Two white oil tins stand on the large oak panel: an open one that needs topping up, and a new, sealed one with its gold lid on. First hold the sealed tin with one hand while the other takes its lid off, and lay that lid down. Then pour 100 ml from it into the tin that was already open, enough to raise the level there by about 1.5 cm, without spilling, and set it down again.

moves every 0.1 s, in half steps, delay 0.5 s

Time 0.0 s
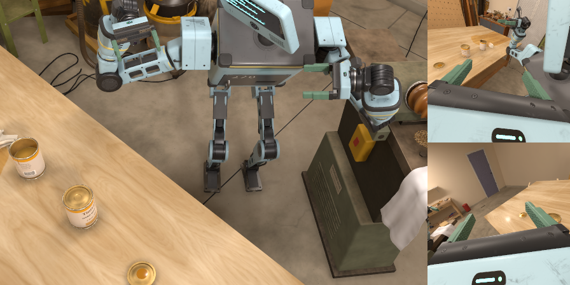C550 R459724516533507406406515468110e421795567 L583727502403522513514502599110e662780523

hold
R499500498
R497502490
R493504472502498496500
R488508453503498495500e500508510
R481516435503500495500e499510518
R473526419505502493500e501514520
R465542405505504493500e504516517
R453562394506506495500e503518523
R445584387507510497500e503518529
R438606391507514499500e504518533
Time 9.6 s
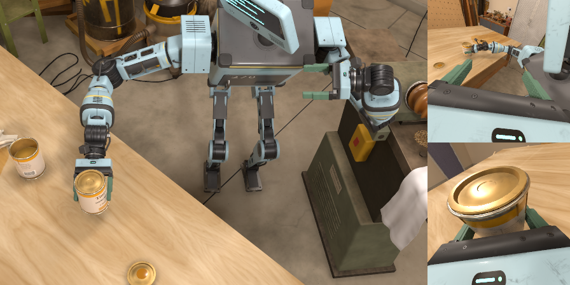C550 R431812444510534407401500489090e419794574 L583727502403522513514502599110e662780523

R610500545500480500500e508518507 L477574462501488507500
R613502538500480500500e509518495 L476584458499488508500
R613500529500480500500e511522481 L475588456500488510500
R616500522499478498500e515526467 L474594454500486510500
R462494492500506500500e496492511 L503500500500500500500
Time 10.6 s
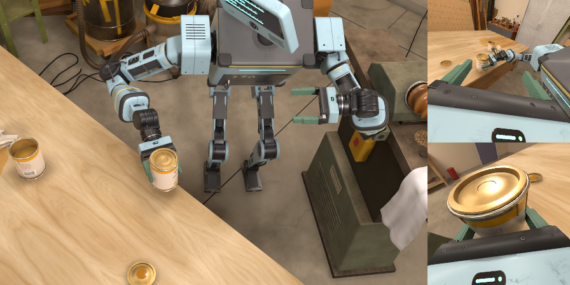C550 R480813467537534414408500460090e424807581 L577744494401516505505503600110e661795527

R511500494500496500500 L496462511
R518502491500492500500e489476480 L487434518
R521504488500490500500e487470474 L475416520500498500500
R527506483500486500500e491474469 L459424507500496500500
R533506481500484500500e493472462 L437456479500494503500
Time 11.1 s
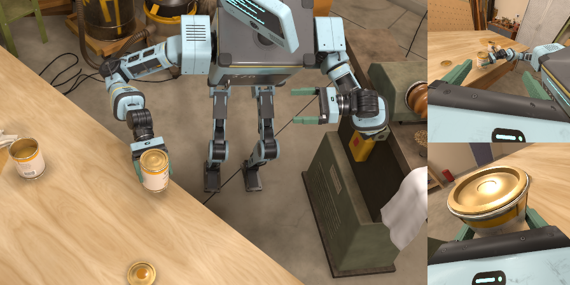C550 R475813465535534413407500462090e423805582 L577744493401516504505503600110e661795527

R536508478500482500500e493470459 L418486453499492506500
R541510477500482500500e498476456 L411504441499492506500
R541508477499482498500e505488455 L413512439499490506500
R536508478500482500500 L413516439501490504500
R532506482498484501500 L414522441501490504500
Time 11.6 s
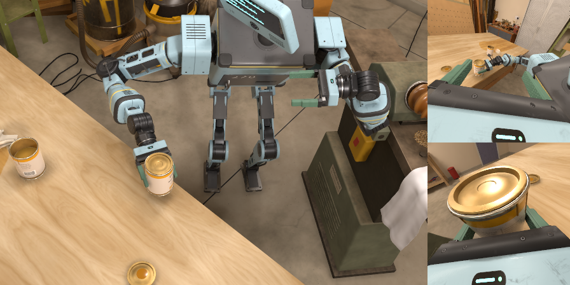C550 R481815462543534417411500454090e421799575 L570727496401516503503503600110e655781520

R529504485498486501500 L415532442499490506500
R526504487499488498500 L420544446499490506500
R520502489499490498500 L426556449499490506500
R513502494500494500500 L434570456499490506500
R506498498 L446584464499490506500
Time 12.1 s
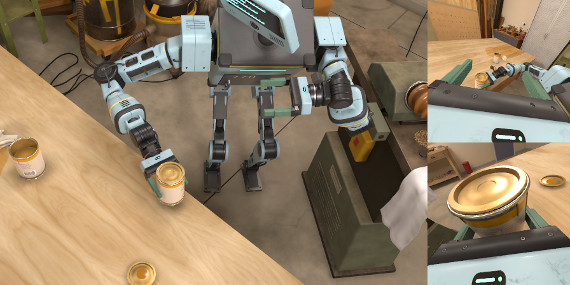C550 R492818455557534426421499439090e423798564 L544729478401511495495502600110e638779515

L459594474499492506500
L468598482501492504500
L476602489501492504500
L481604492500494503500
L485604494500494503500
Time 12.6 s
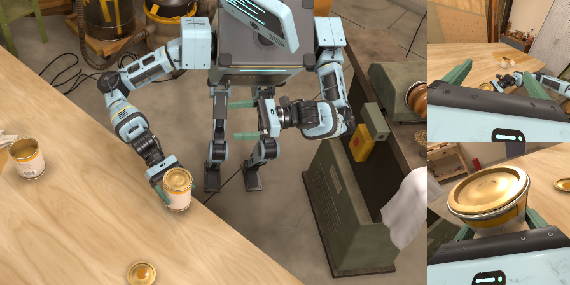C550 R496819453563534430426499433090e426802560 L527743466401506487487502599110e625787515

L483604495500496503500
L476600496501496504500
L462592492
L450574489501496502500
L444550488
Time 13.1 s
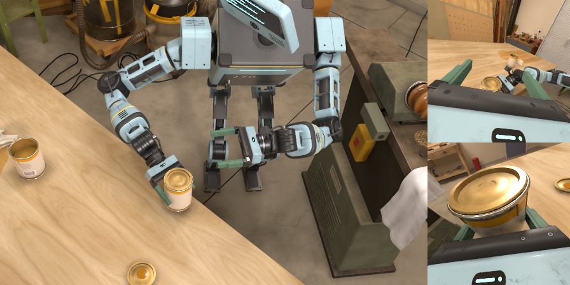C550 R496819453562534430425499433090e426802560 L519773462402502480480501598110e622805521

L446530490
L454516491
L468508492
L485502497
hold
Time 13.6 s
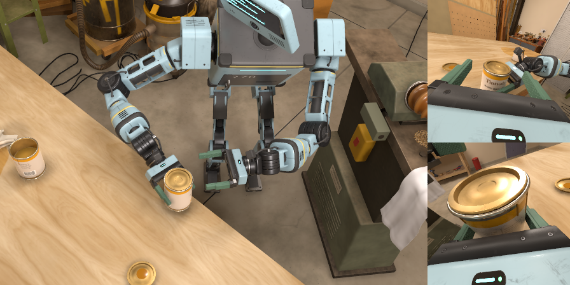C550 R496819453562534430425499433090e426802560 L510793460403500477477500597110e611813527

hold
L503500500
hold
hold
hold
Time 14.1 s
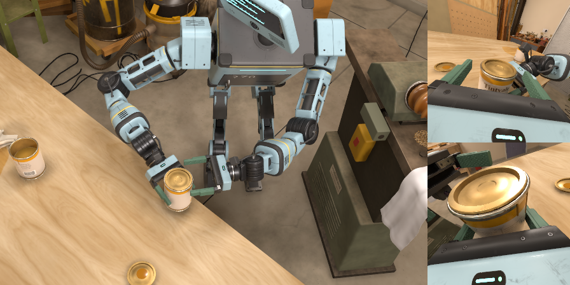C550 R496819453562534430425499433090e426802560 L501797458403500477477500597110e604811527

L500498500498500501500e512490490
L502498499e523480481
Le526476479
L502500499e525474480
Le522474482
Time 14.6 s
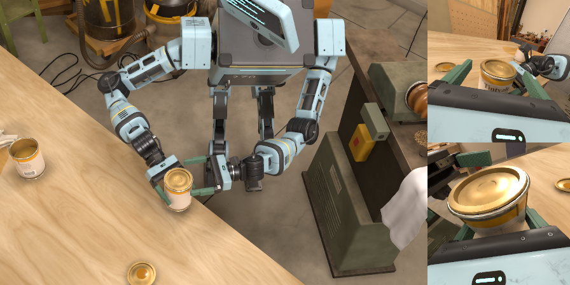C550 R496819453562534430425499433090e426802560 L501797458403500476476500597110e604811527

L502498499e519474485
Le517476486
L502498499e516476487
Le512476490
Le511476491
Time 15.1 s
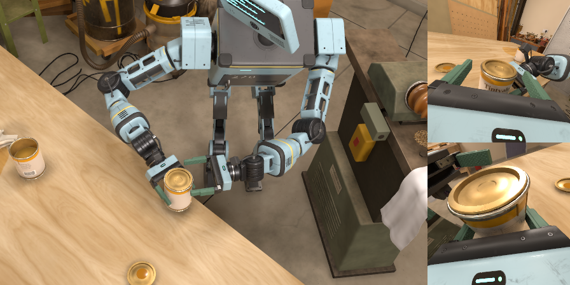C550 R496819453562534430425499433090e426802560 L501797458403500477477500597110e610805522

L489496499
L469494497
L456492497
L459496494
L473498496
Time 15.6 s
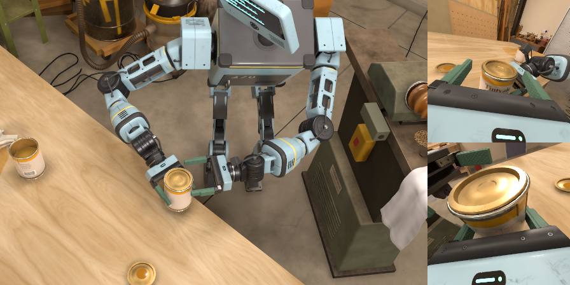C550 R496819453562534430425499433090e426802560 L501797458403500477477500597110e614798519

hold
hold
L500500500
L500500500499498498467
hold
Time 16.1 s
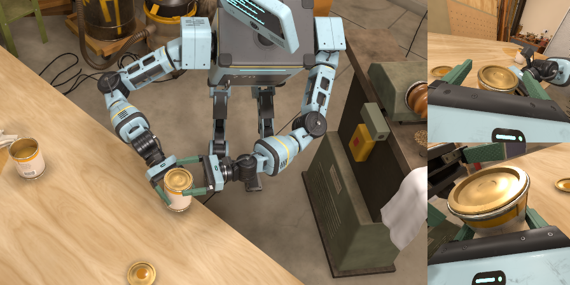C550 R496819453562534430425499433090e426802560 L492796456403500477477500597110e603796520

L500500500500500500500
hold
hold
hold
hold
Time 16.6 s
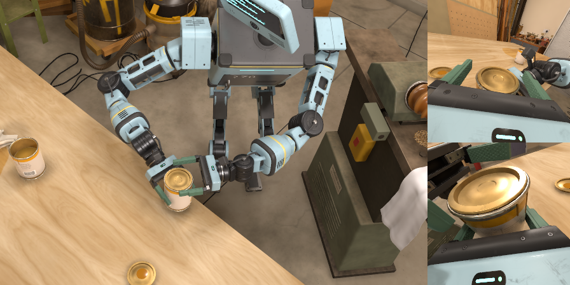C550 R496819453562534430425499433090e426802560 L492796456403501476476500597095e603795520

hold
L502500499500500500522
hold
L501498502
hold
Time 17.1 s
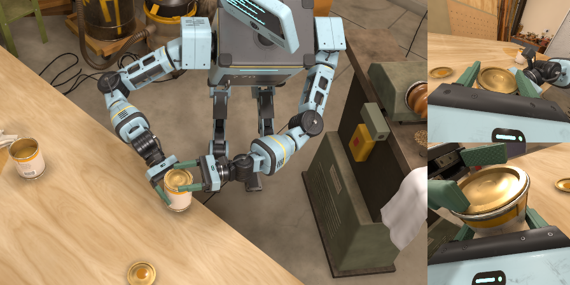C550 R496819453562534430425499433090e426802560 L492796456403501477477500597077e602795520

L498502501
L493506501
L491506502500500500478
hold
hold
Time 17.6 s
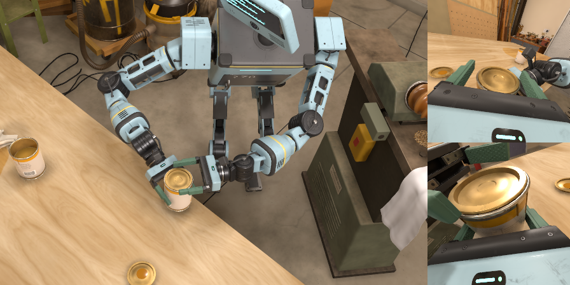C550 R496819453562534430425499433090e426802560 L492796456403501477477500597099e603795520

hold
hold
hold
hold
hold
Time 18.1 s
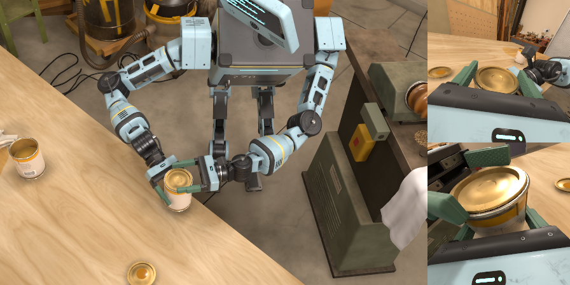C550 R496819453562535430425500433090e426802559 L491796457403501477477500597078e601796521

L500500497498498501533
hold
L500502500500500500500
hold
hold
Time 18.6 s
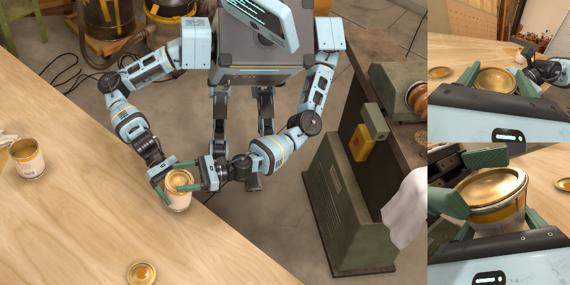C550 R496819453562535430425500433090e426802559 L491796457403501477477500597078e601796521

L500498500
R500498500497498497500
R500496500495498494500 L500500500
R500496500492500493500
R500496500493502495500
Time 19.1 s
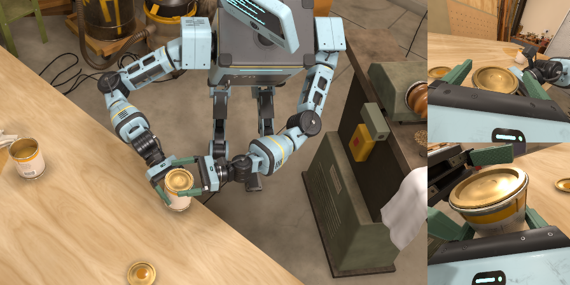C550 R496819453562534430425499433090e426802560 L491797456403500477477500597110e601796521

R500498500
R500498500499500498500
hold
hold
hold
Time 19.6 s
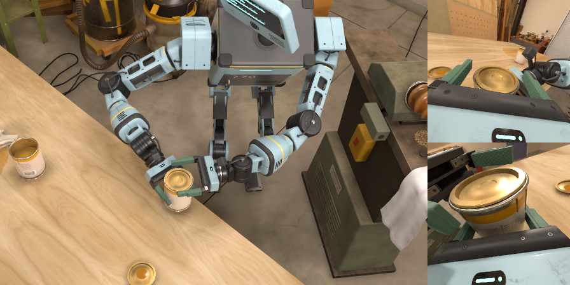C550 R496818453564529429426499433090e426804561 L491797456403500477477500597110e601796521

L498500501
L497502503500500500467
hold
hold
hold
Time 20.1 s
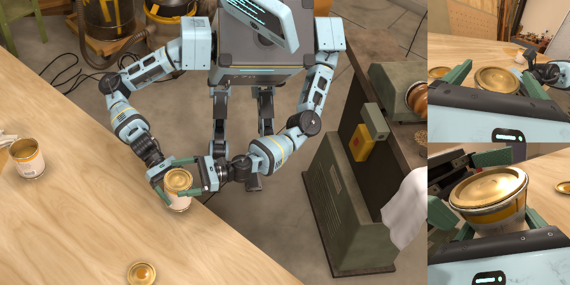C550 R496819453564528429426500433090e427804561 L491797456403500477477500597110e601796521

hold
hold
L500496500
L500494500
L500492500
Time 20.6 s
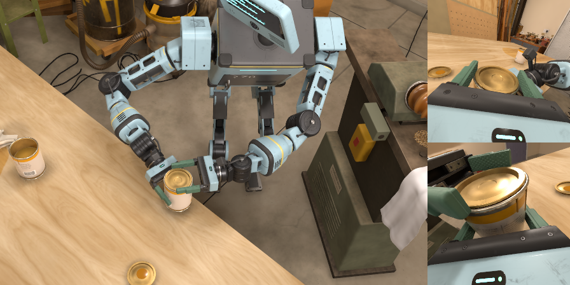C550 R496819453564528429426500433090e427804561 L490797457403500477477500597087e600796521

L500490500
L500488500
L500488500
L501486502
L501486502
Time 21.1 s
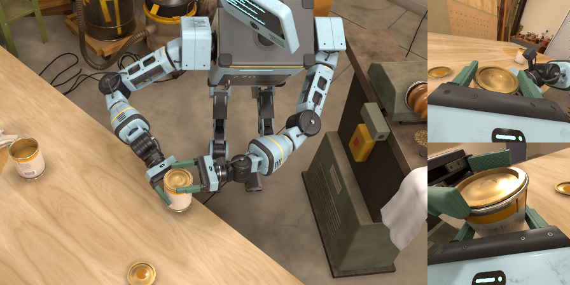C550 R496818453564528428426500433090e427804561 L490797457403500477477500597087e600796521

L500484500
L500482500
L500480500
L501480502
L500476503
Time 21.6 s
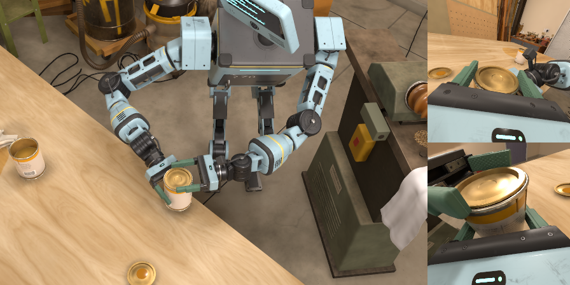C550 R496817452564527428426499433090e426804561 L490796457403501477477501597087e601795520

L501474502
L508470504
L517466505
L531484506
L543494509e561492487
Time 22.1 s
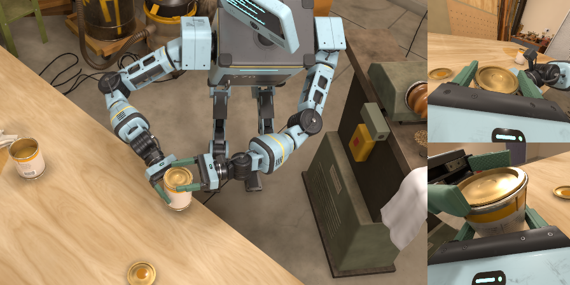C550 R496815452564526428425499433090e426804561 L490794456403502476476500597087e601793520

L554494513
L558494512
L553498511
L544498510
L526500507
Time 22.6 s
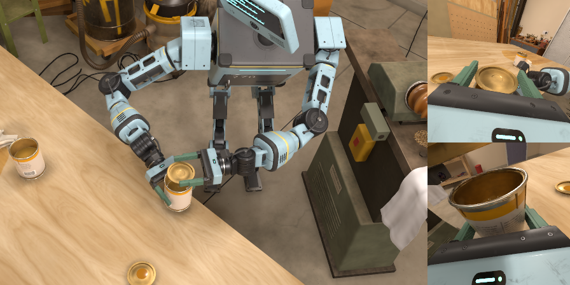C550 R496819453564528429426500433089e427804561 L495787458403500477477500597086e611790517

L510500502
hold
hold
R493480498499502498500
R481466495500506497500
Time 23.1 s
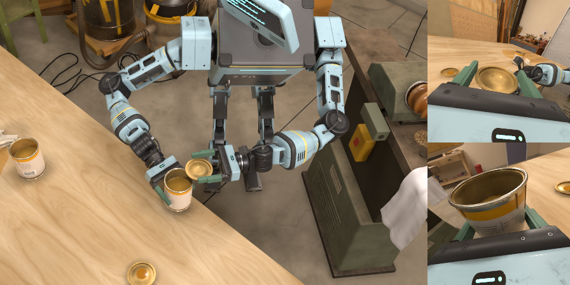C550 R496819453564528429426500433089e427804561 L508786461403500477477500597086e626790516

R457468488502516496500
R437480482503524495500
R416486475504530492500
R403488472505534491500 L503500497500498500500
R398490472505536491500 L516500479500496497500
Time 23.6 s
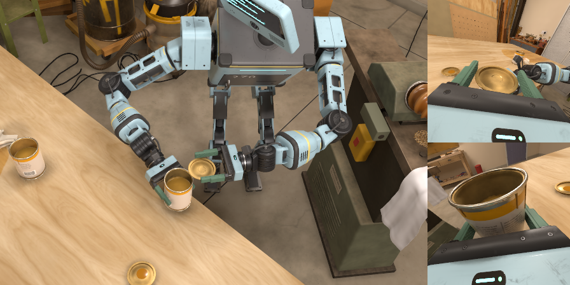C550 R495816452563527428425500434089e426802561 L508786461403500477477500597086e626790516

R399490473505538491500 L536500458502494493500
R398492479507538489500 L551506439504492492500
R399492486504538489500 L559516427506488488500
R399492496504538489500 L561532423509482482500
R403492507505538491500 L555550425511478478500
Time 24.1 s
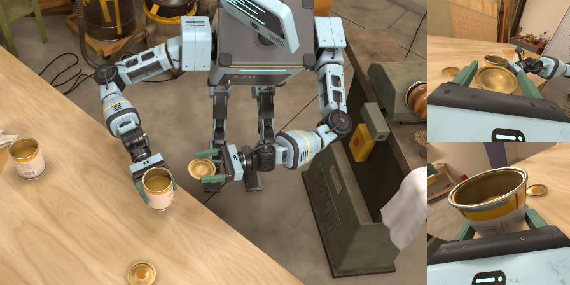C550 R475812446545527415411508455089e422796565 L509786460403500476476500597086e626789516

R406492517505538491500e513536520 L539570437510474477500
R406492524505538491500e513532520 L523582456510474474500
R410492532505538491500e515532522 L511590468511474473500
R412492540505538491500 L503590475510474474500
R414494549507538489500 L493586475508478478500
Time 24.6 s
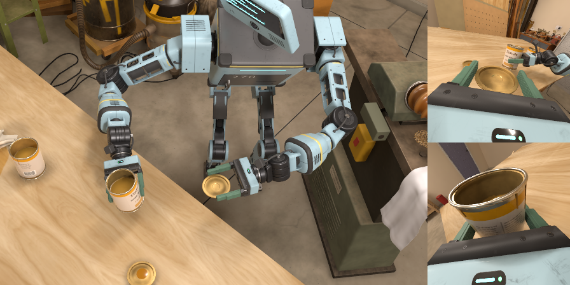C550 R445809443513529405402519492089e425805570 L524794441408516464463497593086e629782514

R414492556507538489500 L481574474507484484500
R415492561505536491500 L474556474505490491500
R418494564505536491500 L472540479
R426494562505534491500 L483528488500498497500
R434496555505530493500 L493524498
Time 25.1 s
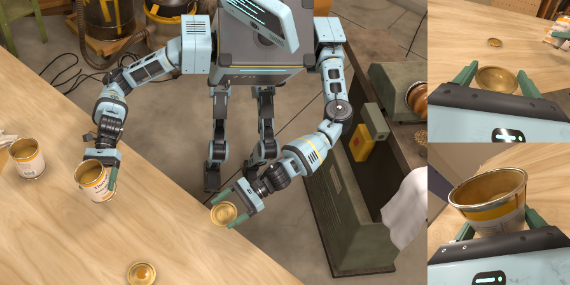C550 R421808453483534408408528527089e428813576 L527818432424539448443500582086e619774513

R447496545503526495500e502502512 L500518500
R459496535503520495500 L501516502
R478496520503510497500 L501514502
L500514503
L498512501
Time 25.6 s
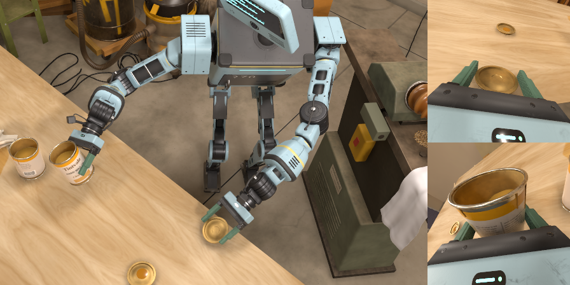C550 R400806468458541419424533556089e431818582 L522829427429544445439501580086e605782516

L497510500
hold
hold
hold
L498502501501500502518
